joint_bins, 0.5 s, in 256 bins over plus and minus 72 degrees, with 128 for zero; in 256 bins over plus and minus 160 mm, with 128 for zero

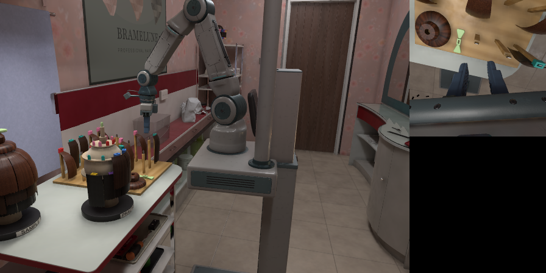R joints 17 15 5 129 0 33 -29, 430 -78 1019, 4 2 -100, 28 -96 0, 29. Torso joints 597. Base. Camera -76 1142 1355, 19 -94 -27, -98 -20 2

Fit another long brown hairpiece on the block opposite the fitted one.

147 139 122 117 133 126 129 66 128 128 128 128
